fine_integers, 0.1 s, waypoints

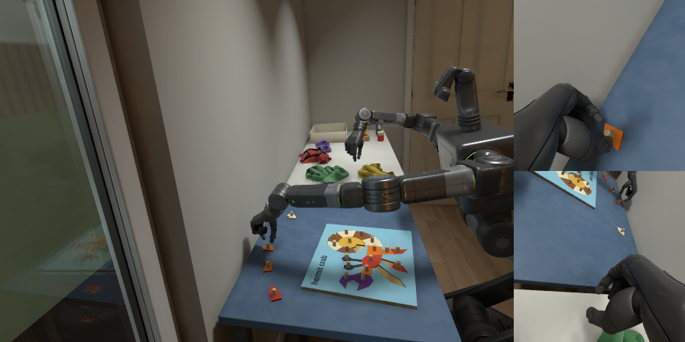R 419 -421 154, 0 0 -100, 46 89 1, 12, tips 15 28 124, 15 66 126, 6 43 74, -10 40 66, -22 40 59. L 746 220 46, 0 0 -100, -87 50 0, 12, tips 15 -28 124, 15 -66 125, 6 -43 74, -10 -40 66, -22 -39 59. Base. Camera 441 1207 639, 29 -91 -30, -96 -27 -11
41926,-42129,15375,7380,30509,77,1153,1486,2797,12431,1478,6603,12591,629,4297,7369,-984,4034,6581,-2167,3957,5926,74642,21982,4619,-15661,27177,30,1184,1485,-2792,12430,1495,-6640,12507,624,-4312,7384,-986,-4008,6620,-2160,-3892,5946,0,0,0

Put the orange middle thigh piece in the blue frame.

41890,-42080,15403,7381,30511,60,1237,1494,2723,12429,1459,6633,12538,619,4314,7367,-986,4036,6595,-2145,3950,5892,74605,21968,4702,-15649,27170,35,1233,1486,-2801,12430,1480,-6596,12497,611,-4337,7404,-990,-4020,6554,-2138,-3885,5948,4,50,1
